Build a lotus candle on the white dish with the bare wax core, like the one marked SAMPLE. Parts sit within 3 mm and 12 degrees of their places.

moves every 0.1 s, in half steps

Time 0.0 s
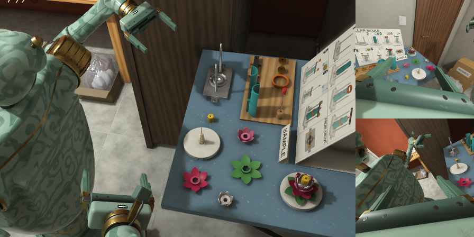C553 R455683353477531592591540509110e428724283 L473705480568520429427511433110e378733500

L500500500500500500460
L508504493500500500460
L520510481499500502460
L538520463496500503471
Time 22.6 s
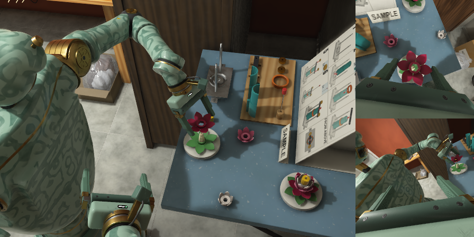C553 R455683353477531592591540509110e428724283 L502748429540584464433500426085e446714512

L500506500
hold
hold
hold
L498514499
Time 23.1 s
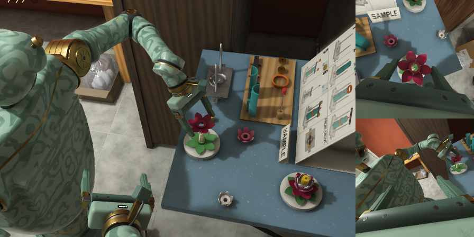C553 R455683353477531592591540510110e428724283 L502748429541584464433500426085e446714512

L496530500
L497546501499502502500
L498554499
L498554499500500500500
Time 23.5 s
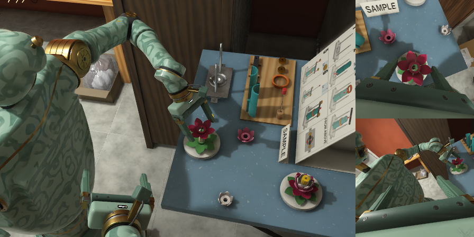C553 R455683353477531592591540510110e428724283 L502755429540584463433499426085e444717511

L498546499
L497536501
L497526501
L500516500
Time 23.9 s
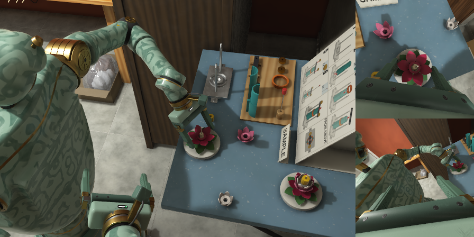C553 R455683353477531592591540509110e428724283 L502765429540584464433500426085e442721510

L498514499
L500508500
L500504500
hold
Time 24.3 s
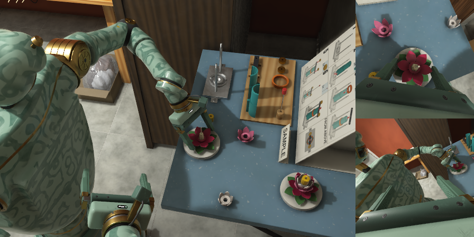C553 R455683353477531592591540510110e428724283 L502767429540584464433500426085e441722510

hold
L499502502500500500510
L497502501500500500509
hold
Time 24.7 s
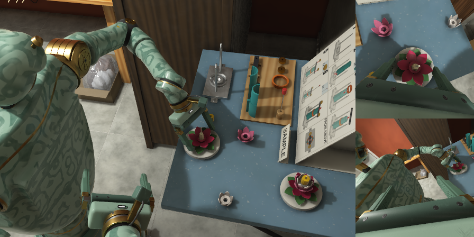C553 R455683353477531592591540510110e428724283 L502767429540584464433500426094e441722510

hold
L500490500
L500474500
L511458501500494500479
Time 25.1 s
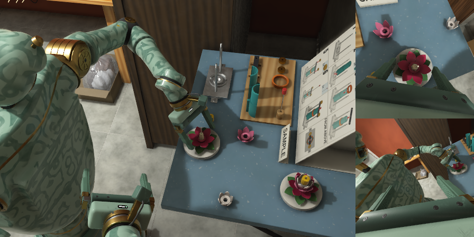C553 R455683353477531592591540510110e428724283 L502764429540584464433500426086e442721510

L531448504500484500500
L556454507499476497500
L577474510499470497500
L585492512499466497500
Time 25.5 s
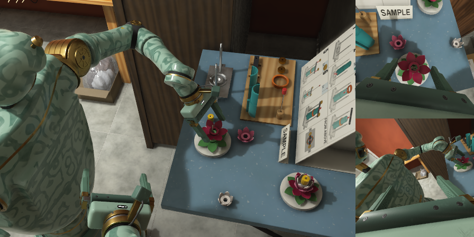C553 R455683353477531592591540509110e428724283 L514757430546584471448500415086e448722507

L590498512500464496500
L587500513500464496500e543510461
L585502512500464496500e550484471
L574512511500468496500e546468482
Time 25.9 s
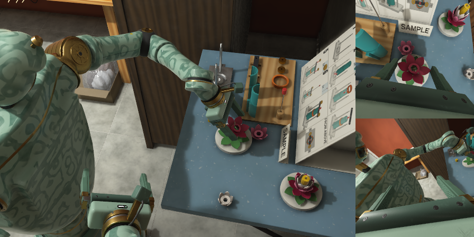C553 R455683353477531592591540509110e428724283 L532757432554583484471500404086e457724499

L551530509499474497500e537462491
L527536509499482497500e523468498
L507538508500490500500e508486502
L501536507e501500498
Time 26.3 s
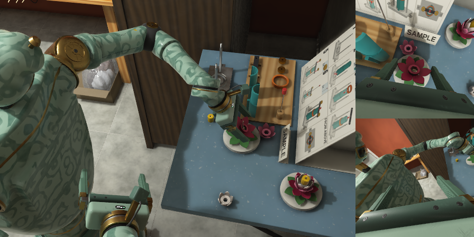C553 R454683353477531592591540510110e428724283 L537761433558581489482500402086e463717498

L499534506e501502498
Le503500499
L499524506
hold
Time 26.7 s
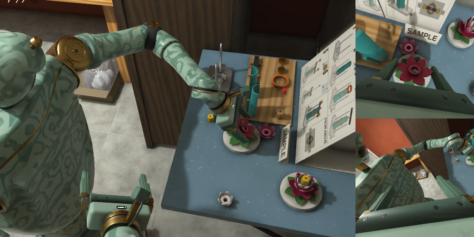C553 R454683353477531592591540509110e428724283 L538762433558581490482500402085e463716498

hold
hold
L502520505500494504500e510490494
L508520506501484503500e520478490
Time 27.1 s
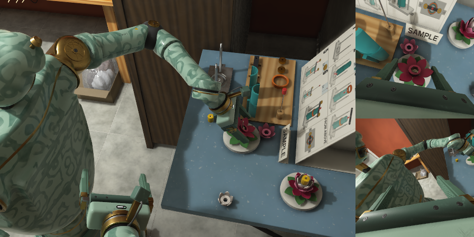C553 R454683353477531592591540510110e428724283 L538763433558581490483500401084e464716498

L516518508501474503500e535460483
L522518509501466503500e543450474
L525518512503462504500e545450466
L524518514503460504500e541460460
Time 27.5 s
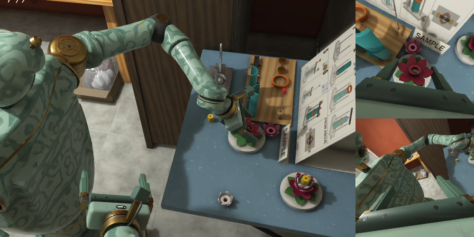C553 R454683353477531592591540510110e428724283 L542763434559581506509501400084e472706493

L526518515502460501500e538472458
L524518514502460501500e535480455
L523518513501460503500e532490453
L523520513501460503500e529492449
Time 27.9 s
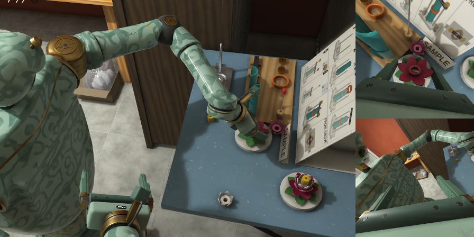C553 R454683353477531592591540510110e428724283 L548763436556580522536501407084e479700484

L521520512501460503500e528488447
L521520512501460503500e530484443
L521520512501460503500e525482443
L521522512501462503500e524486441
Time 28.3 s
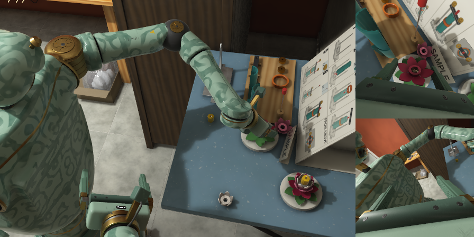C553 R454683353477531592591540510110e428724283 L552763437548579538561501421084e485695473

L516524512502466501500e518492444
L512526512502472501500e514500451
L508532511501482503500e508506466
L504536511498490504500e505510480
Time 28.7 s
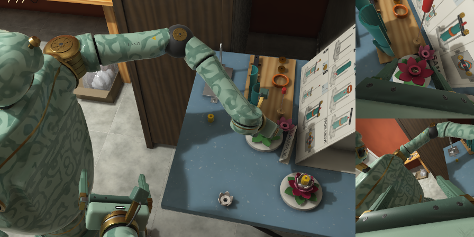C553 R454683353477531592591540510110e428724283 L554763437542578546573501432084e488692463

L502538510
L502536510
L501516503499500502500
hold
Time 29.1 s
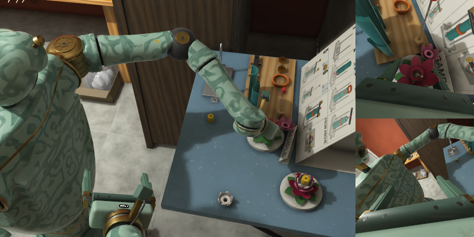C553 R455683353477531592591540510110e428724283 L555768439540579547575502434074e488694462

hold
hold
hold
hold
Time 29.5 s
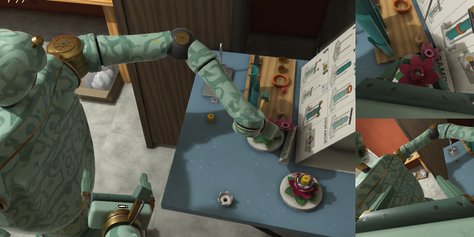C553 R455683353477531592591540510110e428724283 L555768439540579547575502434074e488694462

L501498498500500500510
L504498497500500500526
L505500494
L505500494
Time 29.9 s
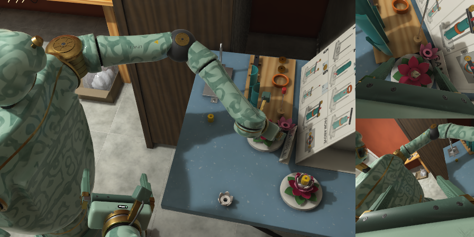C553 R455683353477531592591540509110e428724283 L556768438539579547575502434100e488694461

hold
hold
hold
hold
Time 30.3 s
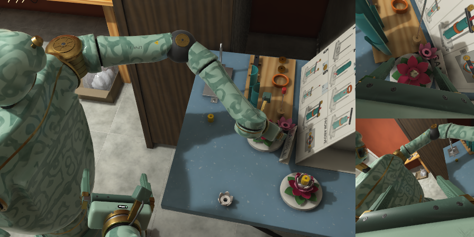C553 R455683353477531592591540510110e428724283 L556768437540579547575502434100e488695460

hold
L499500502
hold
hold
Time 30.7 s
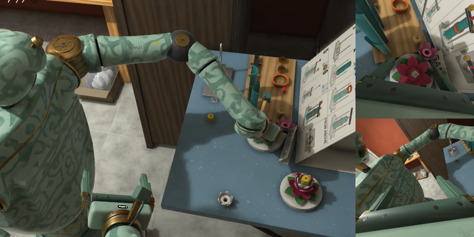C553 R455683353477531592591540510110e428724283 L556768438540579547575502434100e488695460

L500500500
hold
hold
L498496499
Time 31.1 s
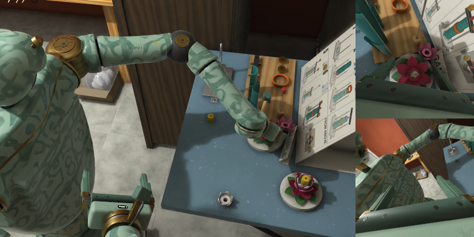C553 R455683353477531592591540510110e428724283 L556768438539579547575502434100e488695460

L497484501
L499470502
L498472499497494501500
L495482496494486504500
